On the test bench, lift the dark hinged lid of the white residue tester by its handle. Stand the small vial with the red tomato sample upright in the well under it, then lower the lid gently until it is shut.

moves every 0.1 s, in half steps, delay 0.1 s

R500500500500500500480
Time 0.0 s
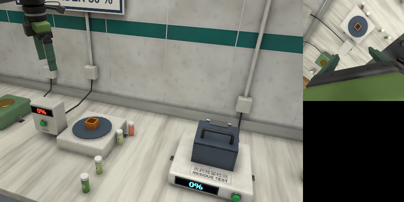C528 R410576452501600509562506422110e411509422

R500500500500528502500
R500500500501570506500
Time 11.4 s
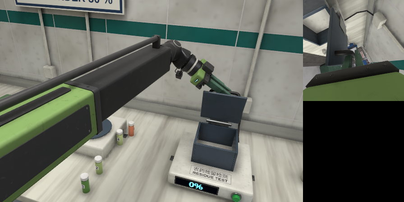C528 R577597447582555486531477592012e510560434

R511504551
R505504536502496502500
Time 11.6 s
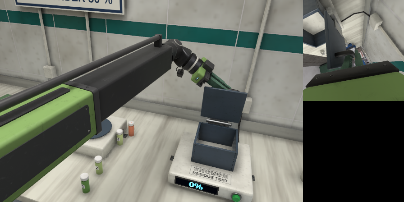C528 R578597452582555486531476592012e512560439

R501502520
hold
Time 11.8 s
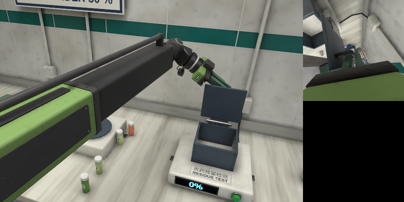C528 R579597453582555486531476592012e512560440

hold
hold
R494500503500498500513
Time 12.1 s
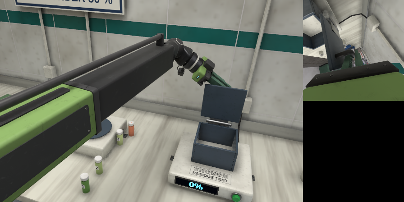C528 R579597454582555487531476592012e513560440

hold
R496500502
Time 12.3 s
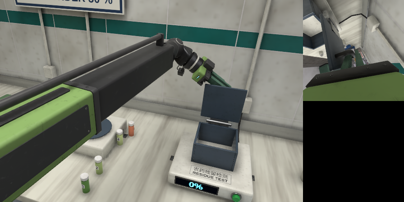C528 R578597454582555487531476592022e513560440

hold
R498488498499500494500
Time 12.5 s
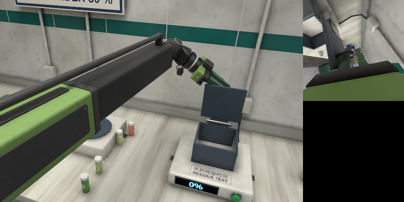C528 R578597454582555487531476592025e512560440

R489464493496504482500
R481440490493506473500
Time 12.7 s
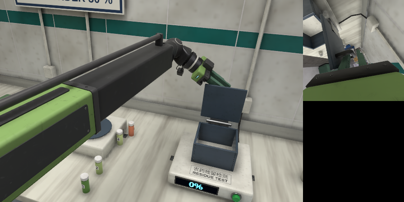C528 R578596454584553486530476592025e511560440

R476426487490508465500
R466426484488508467500
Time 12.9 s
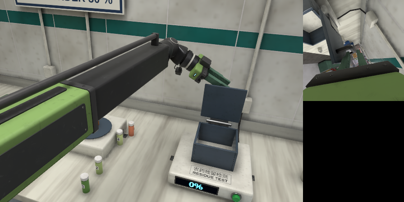C528 R576591453587547484530475592025e509560441

R448436484490508471500
R424456491492506481525
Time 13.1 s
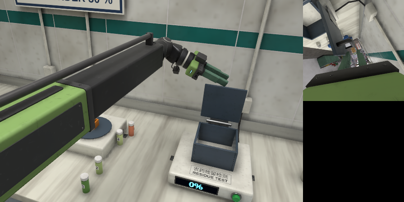C528 R573585452591538481530476592025e504560441

R402480504493502493500
R390504520494498503500
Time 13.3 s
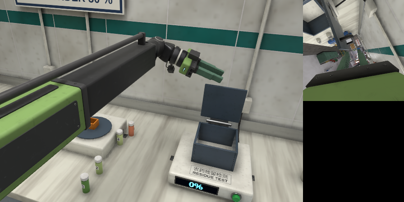C528 R567582451592533479530476592037e498560442

R383520533493496511500
R381530543494494517500
